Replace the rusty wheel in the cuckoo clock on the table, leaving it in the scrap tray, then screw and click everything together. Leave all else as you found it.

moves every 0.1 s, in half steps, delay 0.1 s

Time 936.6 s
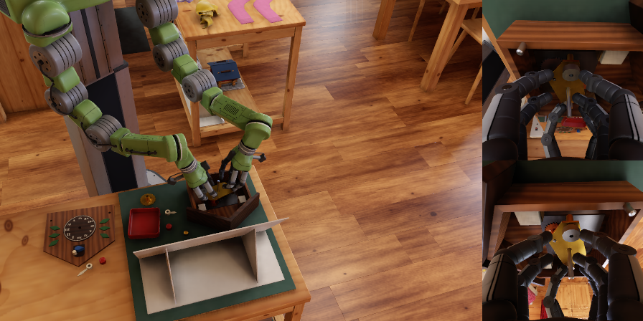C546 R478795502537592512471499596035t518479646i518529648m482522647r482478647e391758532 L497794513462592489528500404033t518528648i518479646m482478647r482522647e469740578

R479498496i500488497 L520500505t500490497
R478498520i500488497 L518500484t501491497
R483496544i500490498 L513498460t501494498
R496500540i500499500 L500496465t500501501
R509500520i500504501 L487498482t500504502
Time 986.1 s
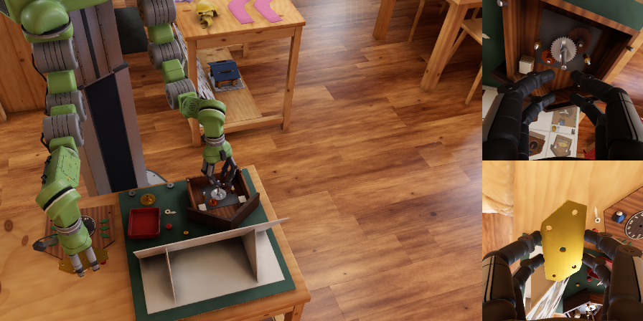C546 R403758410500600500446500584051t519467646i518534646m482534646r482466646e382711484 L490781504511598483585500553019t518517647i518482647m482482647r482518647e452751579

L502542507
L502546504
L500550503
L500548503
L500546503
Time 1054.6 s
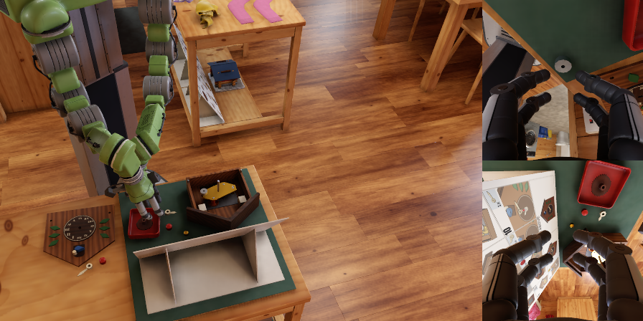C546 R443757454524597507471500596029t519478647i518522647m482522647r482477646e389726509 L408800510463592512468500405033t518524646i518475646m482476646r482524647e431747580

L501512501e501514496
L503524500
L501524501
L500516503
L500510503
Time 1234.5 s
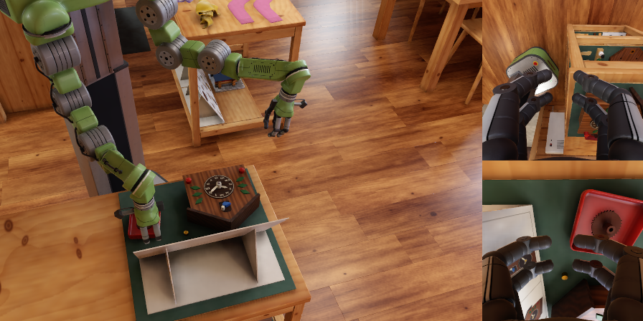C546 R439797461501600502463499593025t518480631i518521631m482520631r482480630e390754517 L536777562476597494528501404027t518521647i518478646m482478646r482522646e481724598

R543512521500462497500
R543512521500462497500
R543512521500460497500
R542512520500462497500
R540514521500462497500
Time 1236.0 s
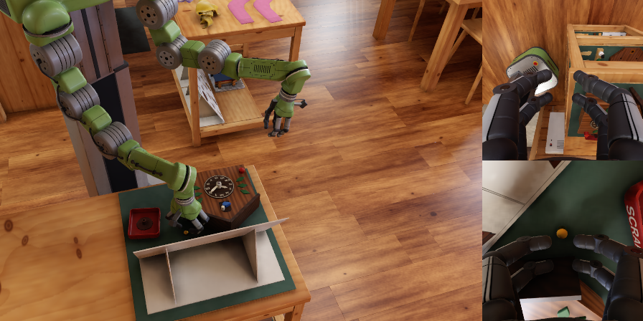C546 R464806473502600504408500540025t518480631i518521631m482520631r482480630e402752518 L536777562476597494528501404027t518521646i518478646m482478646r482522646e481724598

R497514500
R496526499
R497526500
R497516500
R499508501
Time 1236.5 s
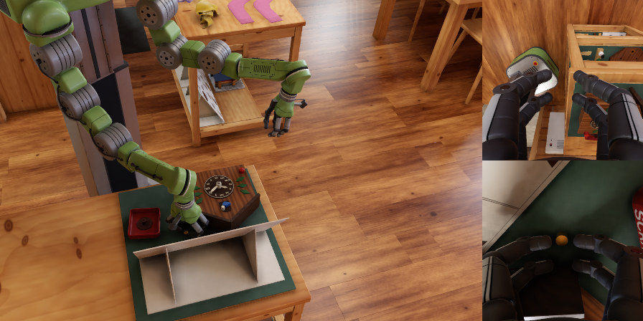C546 R464811472502600505408500540025t518480631i518521631m482520631r482480630e402753518 L536777562476597494528501404027t518521646i518478646m482478646r482522646e481724598

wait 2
R497498500
Rt500502500i500497500m500497500r500503500
Rt500505500i500495500m500495500r500505500
Ri500495500
Rt500504500i500495500m500495500r500505500
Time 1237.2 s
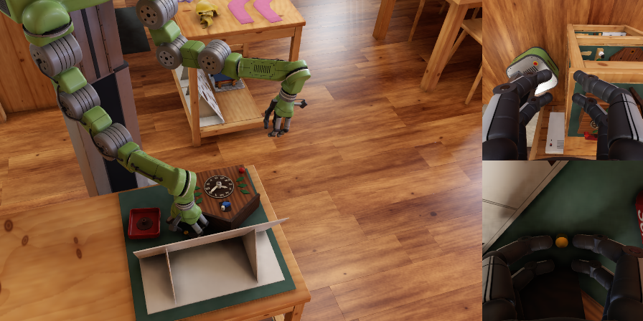C546 R464811472502600504408500540019t518483631i518518631m482517631r482483630e402753518 L536777562476597494528501404027t518521646i518478646m482478646r482522646e481724598

Ri500495500m500495500r500505500
Rt500503500i500495500m500495500r500505500
Rt501500500i500499500m500495500r500505500
Rt500498500i500501500m500495500r500505500
Rm500495500r500505500
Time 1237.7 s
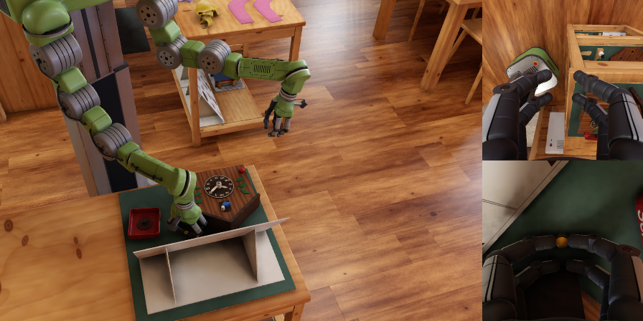C546 R464811472502600504408500540013t518485631i518514631m482510631r482490631e402753518 L536777562476597494528501404027t518521646i518478646m482478646r482522646e481724598

Rm500495500r500505500
Rt500504499i500495498m500496498r500504498
Rt500511495i500485492m500488492r500512492
Rt500506500i500495500m500497500r500503500
Rt500505497i500493496m500492496r500508496
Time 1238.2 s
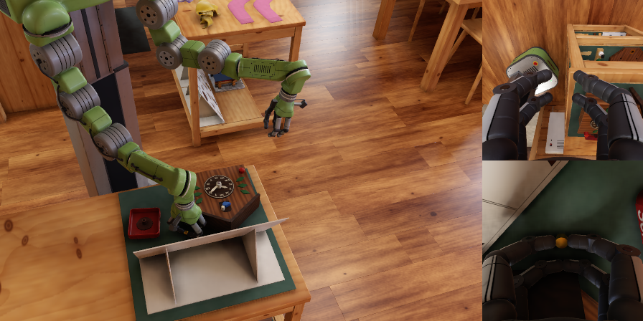C546 R464811472502600504408500540011t518486630i518512630m482506630r482494630e402753518 L536777562476597494528501404027t518521647i518478646m482478646r482522646e481724598

Rt500511493i500484490m500484489r500516489
Rt500515488i500477482m500477481r500523481
R497496500t500515490i500478484m500478482r500522482
R497484500t501515491i500476484m500477483r500523483
R499466501
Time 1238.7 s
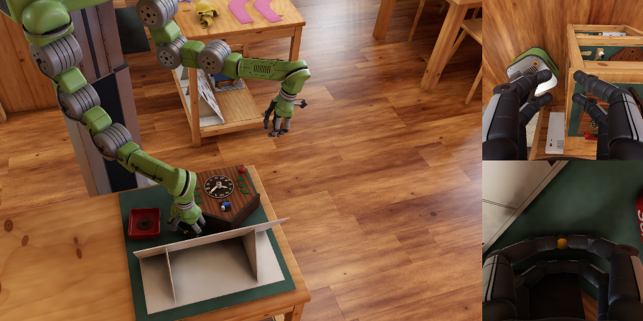C546 R464810472502600504408500540009t517488630i518512630m482505630r482495630e402753518 L536777562476597494528501404027t518521646i518478646m482478646r482522646e481724598

R500434503
R499408504501504501500
R502394507501508501500
R507394510501512501500
R515406517501520501500
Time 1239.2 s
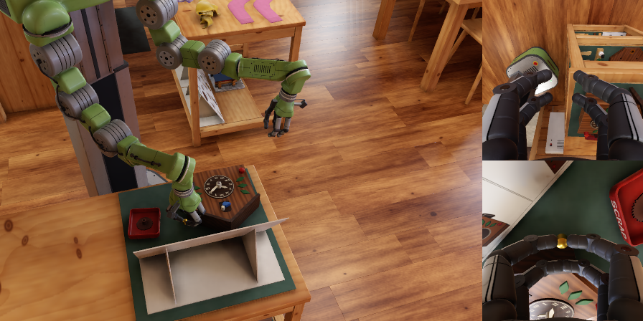C546 R464790473502600504410500543009t519488630i518512631m482505630r482495630e404745517 L536777562476597494528501404027t518521646i518478646m482478646r482522646e481724598

R518422522501528501500
R521448528501534501500
R521472528500536500500
R523490528500536500500
R525498529500536500500
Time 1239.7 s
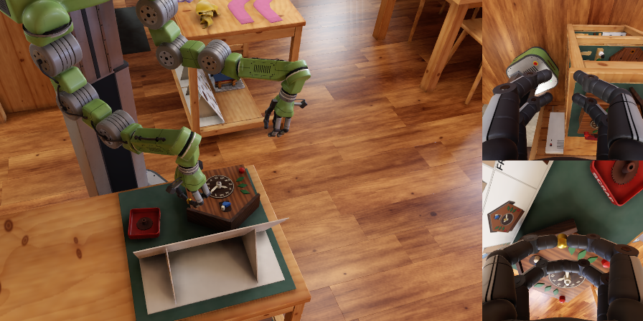C546 R469776479503600504423500564009t519488630i518512631m482505630r482495630e407740518 L536777562476597494528501404027t518521647i518478646m482478646r482522646e481724598

R528504532500536500500
R529508533500538500500
R534510534500538500500
R535512536500538500500
R535512539500536500500
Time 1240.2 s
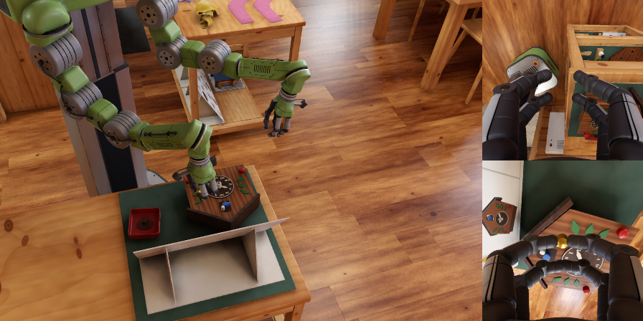C546 R477778487504600502449500586009t519488630i518512631m482505630r482495630e412743521 L536777562476597494528501404027t518521647i518478646m482478646r482522646e481724598

R534512537501536499500
R531512537500536497500
R528510537500538497500
R524508536500538500500
R521506536500538500500
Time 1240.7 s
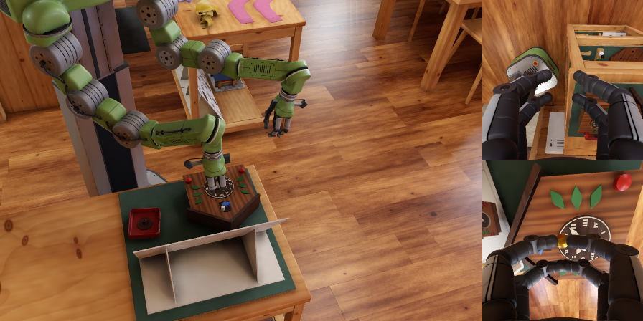C546 R487781498504600501484500599009t519488630i518512631m482505630r482495630e418746526 L536778562476597494528501404027t518521646i518478646m482478646r482522646e481724598

R519506535500536497500
R518506533500536497500
R512506525500528497500
R506508517501518499500
R500504508
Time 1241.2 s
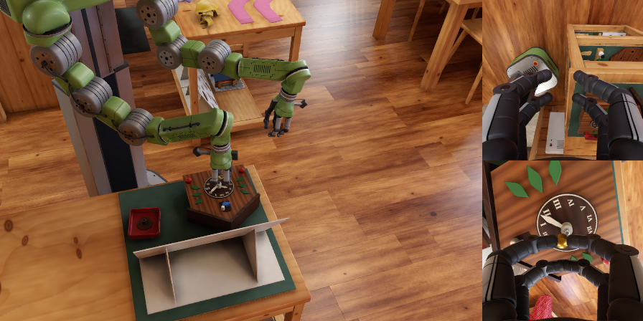C546 R492783505505600499512500599009t519488630i518512631m482505630r482495630e420748529 L536778562476597494528501404027t518521646i518478646m482478646r482522646e481724598

Rt499515490i501476483e497472503
R497498500
Ri501476483
Ri501476483
Ri501476483
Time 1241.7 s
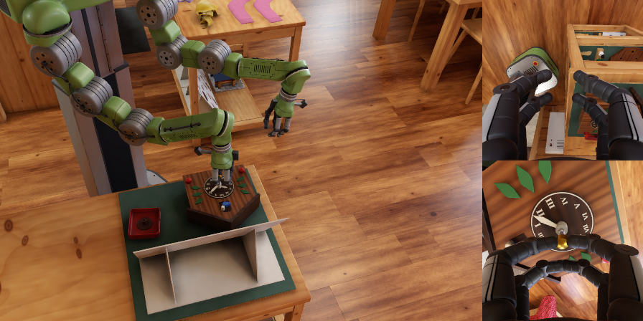C546 R493784506505600500515500599009t517488630i518512630m482505630r482495630e420748530 L536777562476597494528501404027t518521646i518478646m482478646r482522646e481724598

hold
R494502500500502500500
R492506500
R492508500
R494508500
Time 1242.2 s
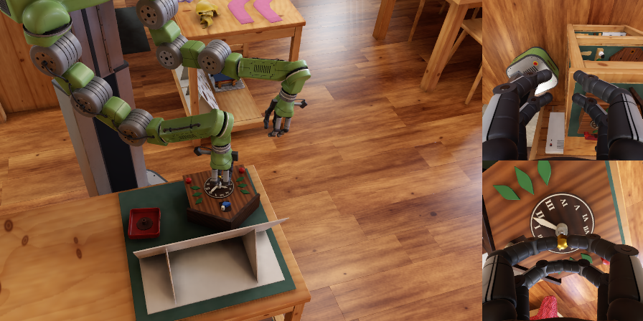C546 R492786506505600499516500599009t517488630i518512630m482505630r482495630e419749530 L536777562476597494528501404027t518521647i518478646m482478646r482522646e481724598

R496508502
R497506500
R497504500
R497502500
R497502500
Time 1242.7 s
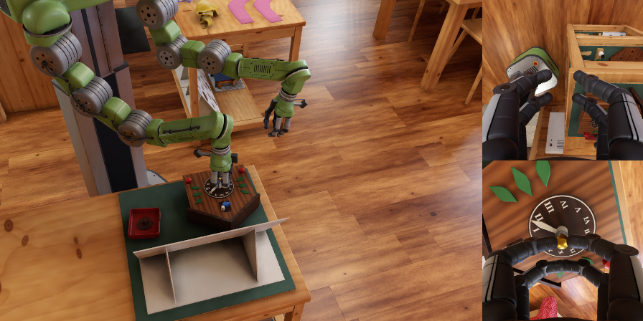C546 R492788506505600500516500599009t517488630i518512630m482505630r482495630e419750530 L536778562476597494528501404027t518521646i518478646m482478646r482522646e481724598

R497504500
R497504500
R496502502
R496504502
R497506500
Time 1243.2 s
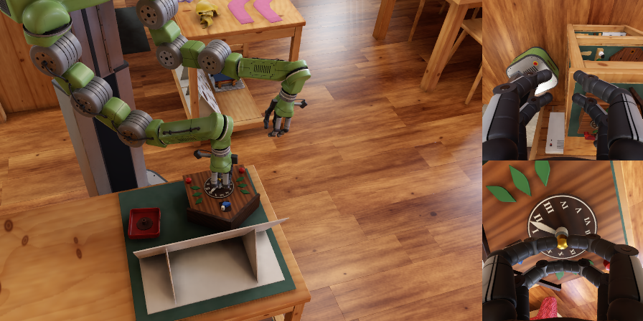C546 R492789507505600499516500599009t517488630i518512630m482505630r482495630e419750530 L536778562476597494528501404027t518521646i518478646m482478646r482522646e481724598

hold
hold
hold
R496500502t501519487i500471477m500472476r500527477
R496502502499500501500t501520486i500470476m500471475r500528475
R496504502t501521485i500470475m500471474r500529474
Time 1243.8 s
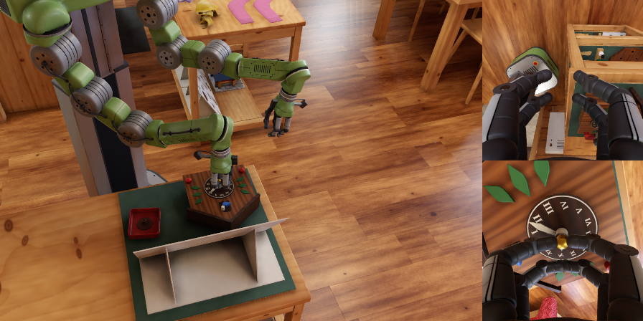C546 R492790506505600499516500599009t518488630i518512630m482505630r482495630e419750530 L536778562476597494528501404027t518521646i518478646m482478646r482522646e481724598

R496508502
R496510502
R494512500
R494514500
hold
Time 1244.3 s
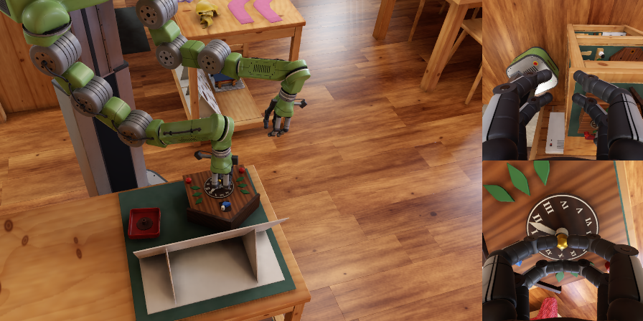C546 R492790506505600499516500599009t519488630i518512630m482505630r482495630e419750530 L536777562476597494528501404027t518521646i518478646m482478646r482522646e481724598

R493506502500500500500
R493500502
R493498502
R493496502
hold
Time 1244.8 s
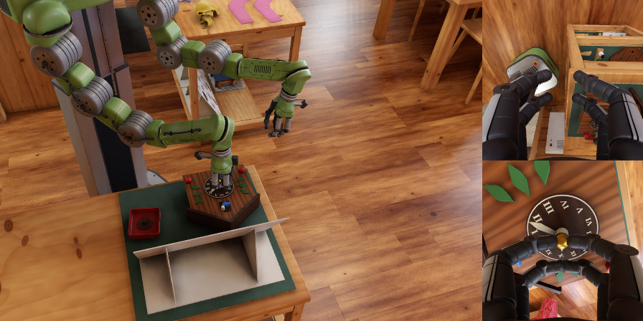C546 R492790506505600499516500599009t519488630i518512630m482505630r482495630e419750530 L537778562476597494528501404027t518521647i518478646m482478646r482522646e481724598

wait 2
R496496502
Rt500516489i501475482m500476481r500524482
R496498502t500506497i500490495m500491495r500509495
Rt500499500i500500501m500499500r500501500
Rt500499500i500501500m500501500r500499500
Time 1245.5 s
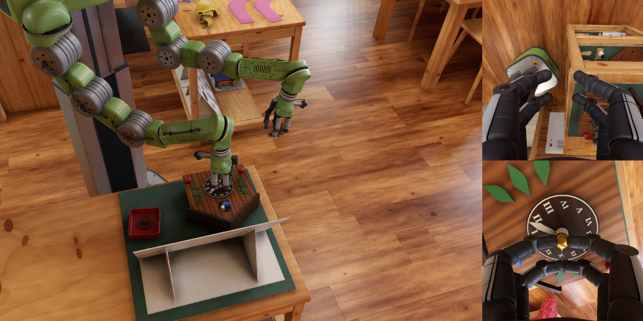C546 R492790507505600499516500599010t519487631i518512631m482506631r482494631e419750530 L536777562476597494528501404027t518521646i518478646m482478646r482522646e481724598

R497498500t500498500i500502500m500501500r500499500
R497496500t500498499i500502499m500502499r500498499
R497492500t500495499i500506499m500506499r500494499
R497478500t499490499i500511499m500514499r500486499
R493462496t499490500i500511500m500516500r500484500
R471448487t500495500i500506500
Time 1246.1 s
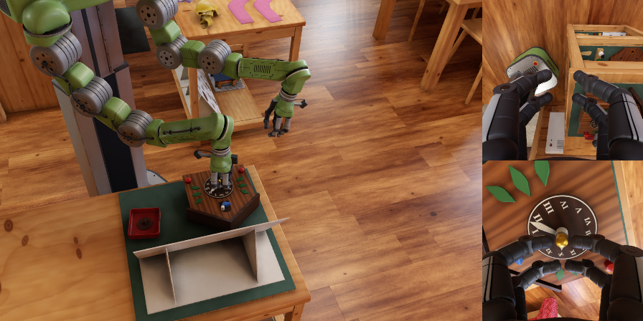C546 R492787507505600499516500599027t519478630i518521630m482515630r482485630e419749530 L536778562476597494528501404027t518521646i518478646m482478646r482522646e481724598

R444444475
R425448465
R418462461
R431488468
R451510479
